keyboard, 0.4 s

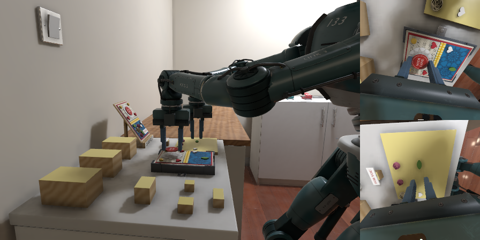R 64 240 909, 0 100 1, 100 0 6, 22. L -26 231 731, 0 100 0, 99 0 -13, 41. Base. Camera 291, 0 19 98, 100 0 0

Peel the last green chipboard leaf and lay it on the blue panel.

R> d4 f6 w31 e8 L> x5
